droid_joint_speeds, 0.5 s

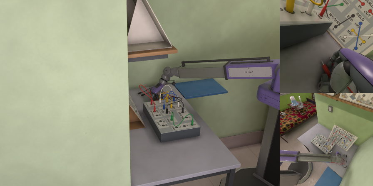R joints 71 75 315 36 -62 -77, 402 -725 797, -3 1 -100, 99 -14 -3, 9, tips 18 28 104, 18 67 105, 6 36 87, -9 31 79, -18 32 70. Torso joints 714. Base. Camera 1702 817 1928, -53 -71 -47, -80 60 0

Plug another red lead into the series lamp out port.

[0.00, 0.00, 0.000, 0.00, 0.00, 0.00, 0.99, 0.000, 0.013, 0.000, 0.001, -0.012, -0.002, 0.000, 0.000, 0.000, 0.000, 0.000, 0.000, 0.000, 0.000, 0.000, 0.000, 0.000, 0.000, 0.000]
